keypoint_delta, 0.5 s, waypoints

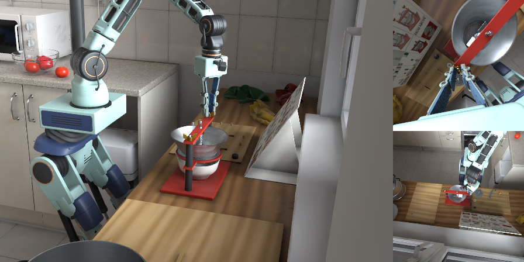R 57 459 1469, 0 100 1, -78 0 -63, 17. Base. Camera 663, 1 34 94, 100 -3 0

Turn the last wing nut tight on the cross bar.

R501500498499500462502500535 B500500500
